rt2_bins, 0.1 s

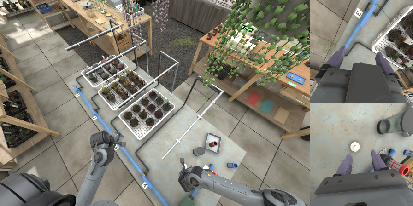R 286 -198 89, 34 -18 -92, 66 -65 38, 56. L 234 289 250, 9 -8 -99, 99 5 9, 94. Base. Camera 220 26 1002, 45 19 -87, 40 -92 0

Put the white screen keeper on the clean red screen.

0 127 128 129 147 129 104 102 128 128 128 128 128 128 0 128 128 128
